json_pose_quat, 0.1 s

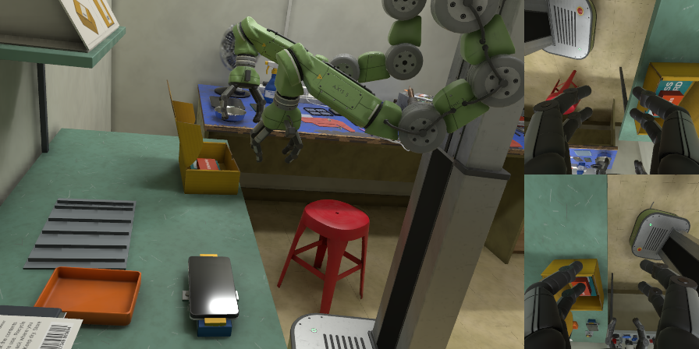R 488 -200 970, -4 32 -95, -98 -21 -3, 82, tips 19 -49 146, 18 49 147, -18 49 147, -18 -50 147. L 395 43 951, 5 -29 -96, 98 21 -1, 58, tips 19 37 147, 18 -37 146, -18 -37 147, -18 37 146. Base. Camera 478 1137 1336, -5 -92 -38, -99 0 13
{"right": {"position": [0.488, -0.200, 0.970], "rotation": [0.113, -0.769, 0.618, 0.117], "gripper": 0.082, "thumb": [0.019, -0.049, 0.146], "index": [0.018, 0.049, 0.147], "middle": [-0.018, 0.049, 0.147], "ring": [-0.018, -0.050, 0.147]}, "left": {"position": [0.395, 0.043, 0.951], "rotation": [0.113, 0.620, 0.770, -0.097], "gripper": 0.058, "thumb": [0.019, 0.037, 0.147], "index": [0.018, -0.037, 0.146], "middle": [-0.018, -0.037, 0.147], "ring": [-0.018, 0.037, 0.146]}, "base": [0.000, 0.000, 0.000]}

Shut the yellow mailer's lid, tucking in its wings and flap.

{"right": {"position": [0.522, -0.181, 1.008], "rotation": [0.105, -0.776, 0.620, 0.042], "gripper": 0.074, "thumb": [0.019, -0.045, 0.146], "index": [0.018, 0.044, 0.147], "middle": [-0.018, 0.044, 0.147], "ring": [-0.018, -0.045, 0.147]}, "left": {"position": [0.430, 0.079, 0.950], "rotation": [0.156, 0.612, 0.766, -0.124], "gripper": 0.083, "thumb": [0.019, 0.050, 0.147], "index": [0.018, -0.050, 0.146], "middle": [-0.018, -0.050, 0.147], "ring": [-0.018, 0.050, 0.146]}, "base": [0.000, 0.000, -0.001]}
